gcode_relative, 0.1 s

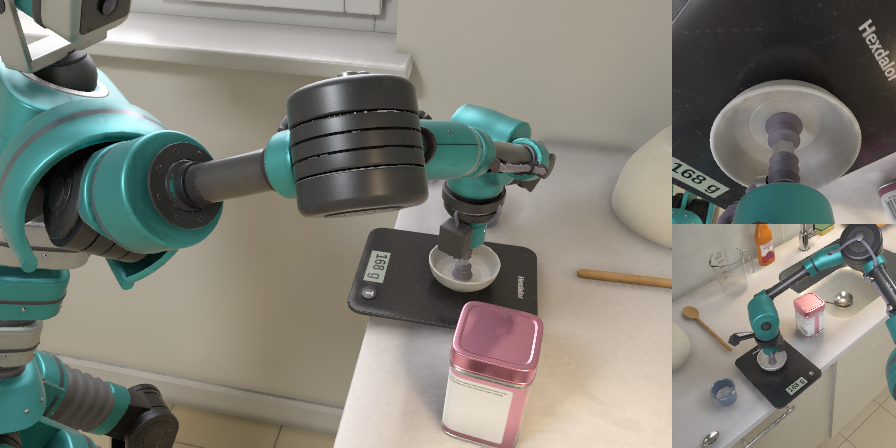R 428 -315 926, 0 0 -100, 31 -95 0, 40. Camera -34 -770 1458, 43 69 -59, 85 -53 0

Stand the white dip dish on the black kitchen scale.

G91 G1 X-1.4 Y-1.5 Z11.7 A-0.2 B-0.9 C-1.7 S40.0
